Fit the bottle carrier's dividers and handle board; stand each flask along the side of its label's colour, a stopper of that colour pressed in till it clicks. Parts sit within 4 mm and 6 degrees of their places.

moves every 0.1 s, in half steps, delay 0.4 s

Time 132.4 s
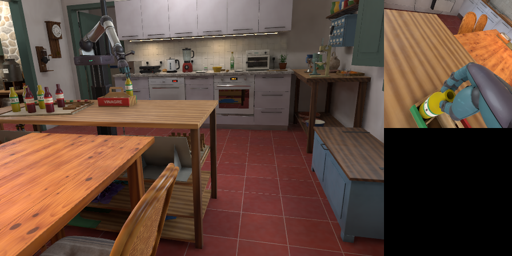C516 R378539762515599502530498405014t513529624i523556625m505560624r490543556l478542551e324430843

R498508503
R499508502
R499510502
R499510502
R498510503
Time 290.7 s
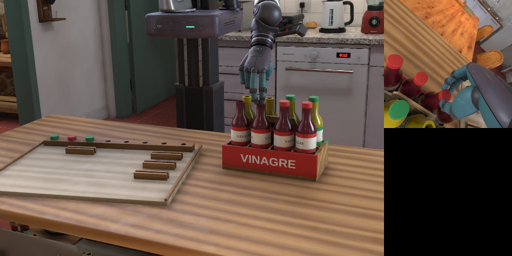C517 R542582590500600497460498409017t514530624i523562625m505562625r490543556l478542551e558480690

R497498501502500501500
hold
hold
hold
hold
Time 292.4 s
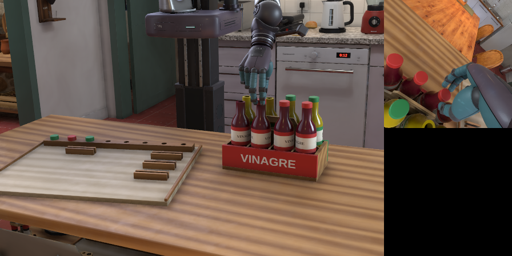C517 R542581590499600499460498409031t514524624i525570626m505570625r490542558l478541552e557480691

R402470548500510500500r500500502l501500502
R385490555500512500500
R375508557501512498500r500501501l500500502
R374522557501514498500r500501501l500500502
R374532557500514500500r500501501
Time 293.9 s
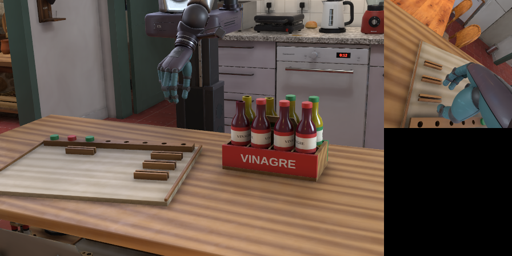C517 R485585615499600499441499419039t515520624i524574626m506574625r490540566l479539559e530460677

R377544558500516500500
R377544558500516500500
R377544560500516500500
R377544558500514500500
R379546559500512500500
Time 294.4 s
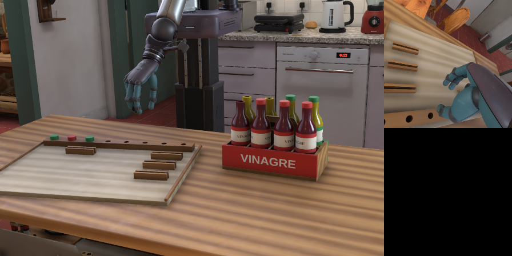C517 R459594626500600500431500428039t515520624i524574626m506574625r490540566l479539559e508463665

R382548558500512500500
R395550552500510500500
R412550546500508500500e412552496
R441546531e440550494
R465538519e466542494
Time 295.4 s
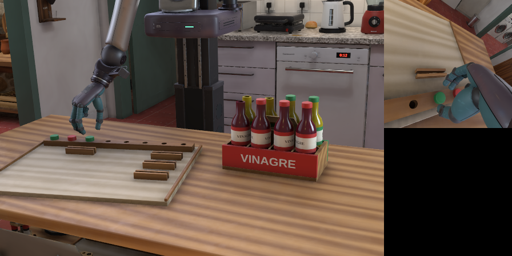C517 R417614646500600500421501439039t515520624i524574626m506574625r490540566l479539559e465480657

hold
hold
hold
hold
R502500501
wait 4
R499510502
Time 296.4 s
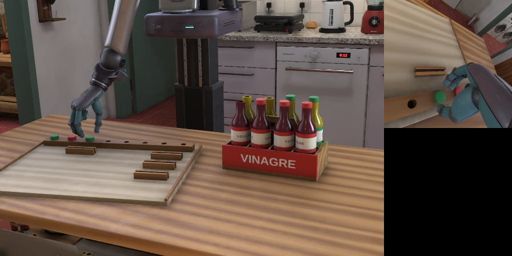C517 R416616646500600500421500439039t515520624i524574626m506574625r490540566l479539559e464482657

R501520503t500505500i500494500m500495500
R501524503
R499520502t500505500i499493500m500495500
R499512502t500504500i499493500m500495500
R499506502t500504500i500494500m500495500
Rt500504500i500493500m500495500
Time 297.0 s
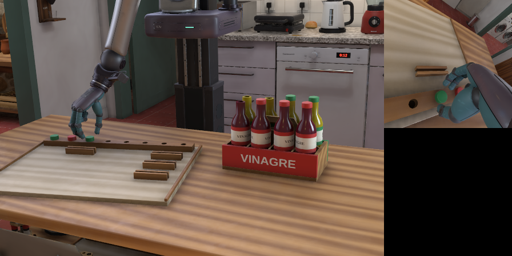C517 R416618646500600500421500439037t515521624i524573626m506573625r490540566l479539559e465483656

Rt500504500i500499499m500495500
Rt500501500m500495500
Rt500504499i499494498m500498499
Rt501513496i499490498m500495497r500500498l500501498
Rt502522493i498487497m499492496r500500497l500500497
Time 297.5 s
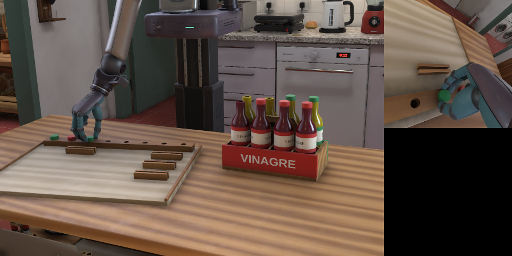C517 R416620646500600500421500439022t515527625i524564626m506564625r490540566l479539559e464486656

Rt503525492m499490496l501500497
R500498504i498488496r500500497l501501497
R500484504r500500497l501501498
R503466503i498487496l500500498
R514442497500498500500r500500497l500500498
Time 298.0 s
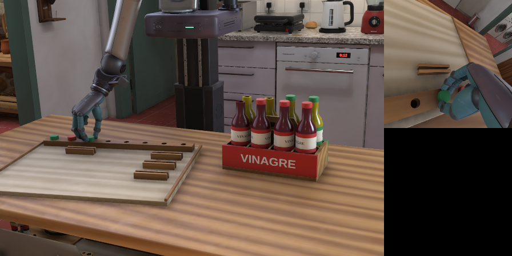C517 R416620646500600500421500439018t515528624i524561625m506562625r490540564l479539558e464486656

R533424491500496500500
R563418481500490500500r500501497l500501498
R589422474500482500500
R613434468500476500500
R623442463498470499500r500501499l500501499
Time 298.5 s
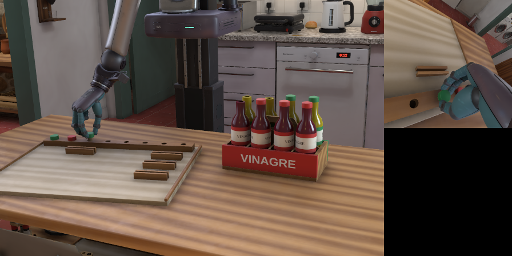C517 R417616646500600500421500439017t515529624i524561626m506562625r490540560l479540554e465481657

R630450462498466499500e595448521
R631452460498464499500
R633456461500462500500i497486495r499501499
R633456461500460500500
R633458461500458500500
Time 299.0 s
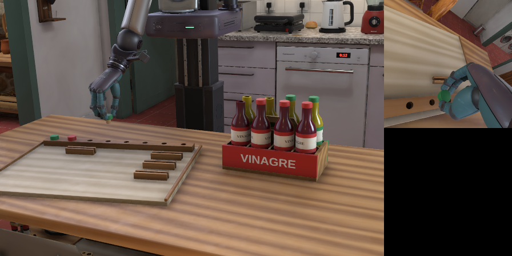C517 R435601640500600500429500430017t515529624i524561626m506562625r490541557l478541552e481466661

R633458461500458500500
R631456460498456499500
R632454463498456499500
R632454463499456497500
R632452463501456498500
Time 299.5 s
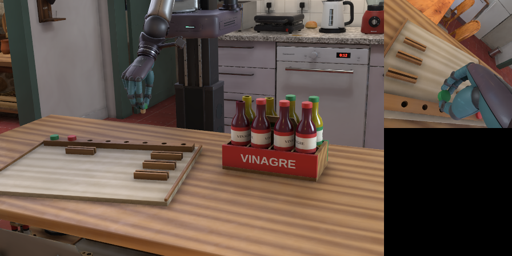C517 R463591631500600500451500413017t515529624i523561626m506562625r490542556l478542551e499456667

R630452462500458500500
R630452462500458500500
R632454463498458499500
R632456463498460499500
R633462461498462499500
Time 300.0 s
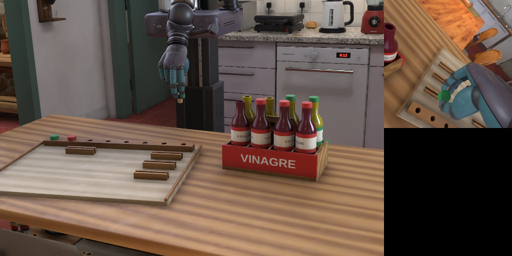C517 R491582622500600499481499402017t515529624i523561626m506562625r490542556l478542551e508448677

R635470461500462500500
R635480459500464500500
R632492463500468500500
R615504467498474499500
R594514472499480497500
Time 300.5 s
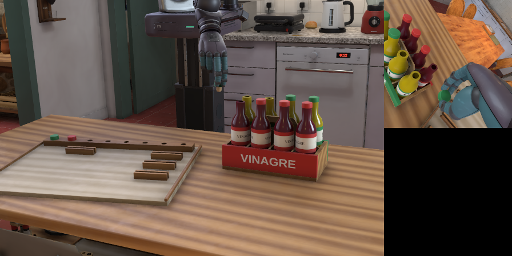C517 R519573614500600499511499401017t515529624i523561626m506562625r490542556l478542551e512444683

R562524483
R534528489
R515520499
R504510501
hold
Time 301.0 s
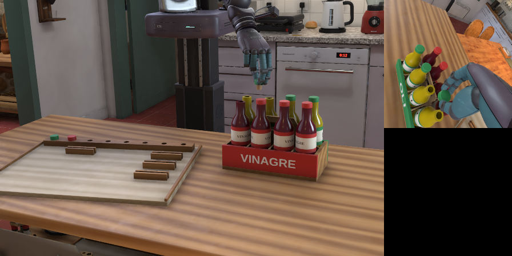C517 R545572606500600499532499405017t515529624i523561626m506562625r490542556l478542551e517449680

hold
hold
hold
Rt503522492i498485494m500492496r500501499
R499500502
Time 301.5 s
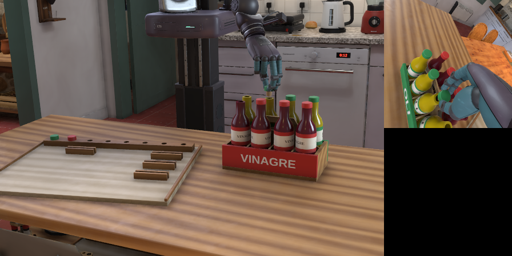C517 R549576604501600499534499406017t515529624i523561626m506562625r490542556l478542551e519452677

hold
R499502502
R499504502
R499504502
R499506502
R499508504
R499510504
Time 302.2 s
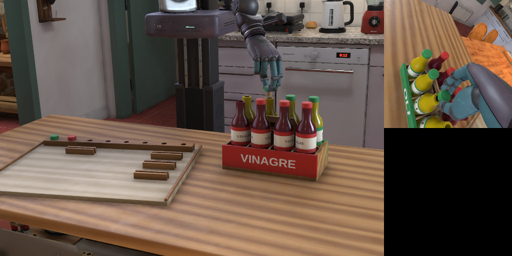C517 R549576604501600499534499406017t514528624i524560626m506561625r490543556l478542551e519453677

R499510504
R499510502
R499512502
R499512504
R499512504
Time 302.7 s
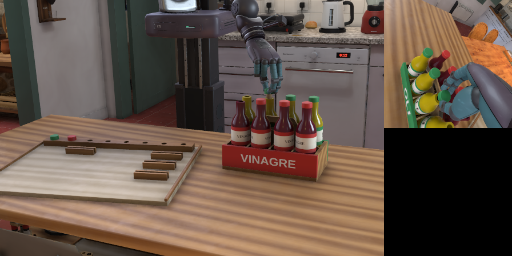C517 R549578604501600499534499406017t514528624i524560626m506561625r490543556l478542551e520454676

R499510504t505523493i497485494m500492497
R498510506
R498514506
R497518507
R497522507
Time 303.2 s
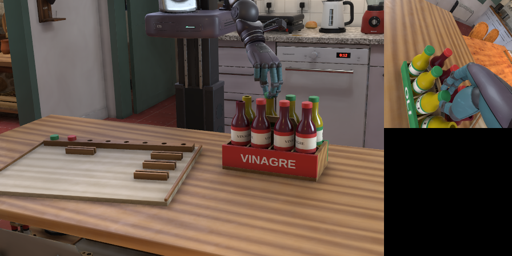C517 R550581604501600499534499406017t514528624i524560626m506561625r490543556l478542551e521456675

R496524509
R496528509t503523492i497489496m499491496
R496530509
R496532509
R497498501500500500500
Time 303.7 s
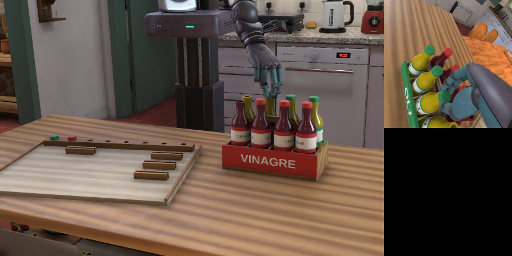C517 R550582604501600498534498406017t514528624i524559625m506561625r490543556l478542551e521456675

R497496501502500501500
R497498501
hold
hold
hold
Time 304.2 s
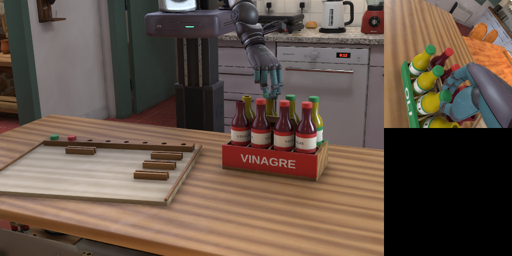C517 R550582604501600498534497406017t513528623i523560625m505561624r490543556l478542551e522457674

R498500506t502517496i499492498m500493498
R498498506t501505499i500498499m500498499
Rt500499500i500501500m500501500
Rt500497500i499503500m500503500
Rt500495500i499506500m500505500r500500501
R499496502499500502500t501498500m500503500r500499502l500499502
R497482503t501493500i500511499m500508500l500498504
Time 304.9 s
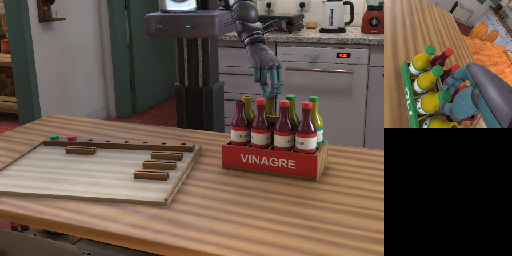C517 R550582604501600498534498406019t513527624i524561626m505562625r490543556l478542551e521456675

R494466504t501496501i500508500r500497504l500499503
R475450510500502500500t501497500m501506500r500498507l501498503
R453446516500504500500l501498503
R420454525500512500500m501501501
R393470534500518500500m500501501r500500502l501500502
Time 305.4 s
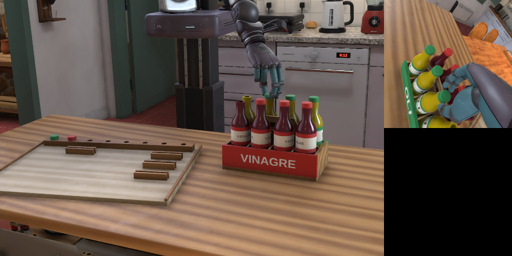C517 R549581604500600498534498406033t514521624i523570625m506569625r490542558l478540554e522456675

R375492540500522500500r500500502
R366512543502524501500l500501501
R363526544502528501500l500500501
R365536545502528501500l500500501
R367540546500530500500
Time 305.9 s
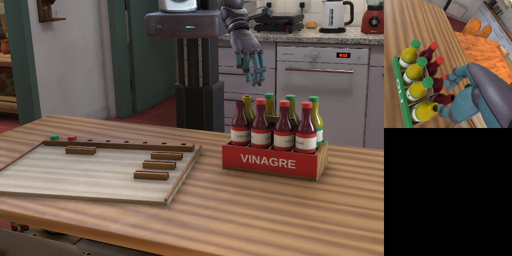C517 R536572608500600498528498404039t515520624i523574625m506574625r490540565l479538558e514447680

R367544546500530500500
R367544546500532500500
R370546545500532500500
R370546545500534500500
R368544544500534500500
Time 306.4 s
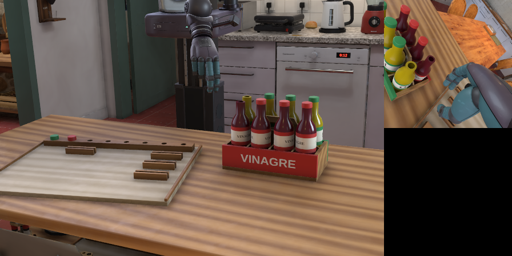C517 R508578617500600499508499400039t515520624i523574625m506574626r490540566l479539559e505445679

R367542546502534501500e445536464
R367542546502534501500e441538465
R367540546500534500500e435540469
R367540546500534500500
R365538545500534500500
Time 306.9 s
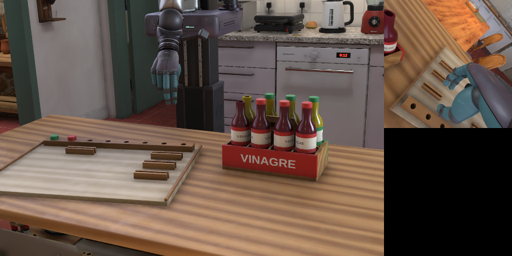C517 R480588625500600499484499401039t515520624i523574625m506574626r490540566l479539559e495451672

R365538545500534500500
R366536543500532500500
R366536543500530500500
R365536545502530501500
R365536545501528503500
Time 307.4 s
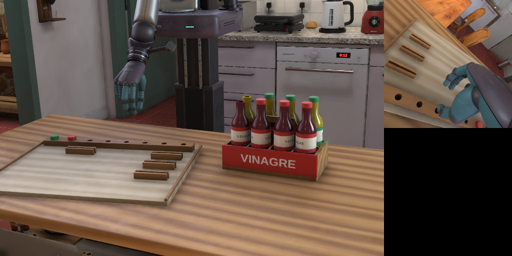C517 R452597634500600500460500408039t515520624i523574625m506574626r490540566l479539559e480459665

R365538545499526502500e416546507
R370540545500524500500e413546514
R383542539500520500500
R402542533500516500500
R433542524
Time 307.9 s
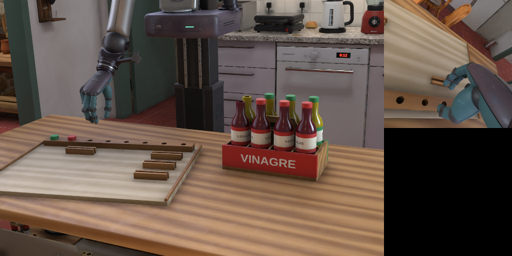C517 R424605643500600501441500419039t515520624i523574625m506574626r490540566l479539559e461467665

R462538515
R485526507
hold
hold
hold
